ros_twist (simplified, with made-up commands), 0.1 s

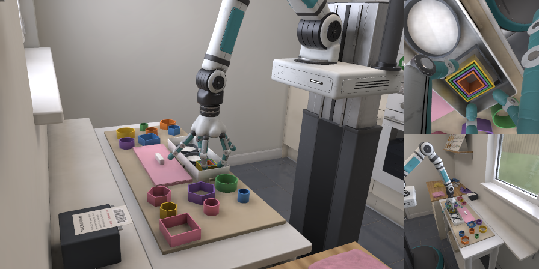R 495 56 56, 0 -1 -100, 2 100 -1, 69, tips 0 -43 147, 109 -35 133, 25 35 147, -25 34 147, -110 -36 132. Base. Camera 931 947 496, -40 -85 -34, -91 41 2

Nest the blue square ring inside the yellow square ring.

twist: {linear: {x: 0.040, y: -0.137, z: 0.102}, angular: {x: -0.01, y: 0.00, z: 0.04}}
gripper: {position: 0.069}
thumb: {thumb_x: 0.000, thumb_y: 0.000, thumb_z: 0.000}
index: {index_x: 0.011, index_y: -0.005, index_z: -0.016}
middle: {middle_x: 0.000, middle_y: 0.000, middle_z: 0.000}
ring: {ring_x: 0.000, ring_y: 0.000, ring_z: 0.000}
little: {little_x: -0.014, little_y: 0.001, little_z: -0.009}
cmd_vel: {linear: {x: 0.000, y: 0.000}, angular: {z: 0.00}}
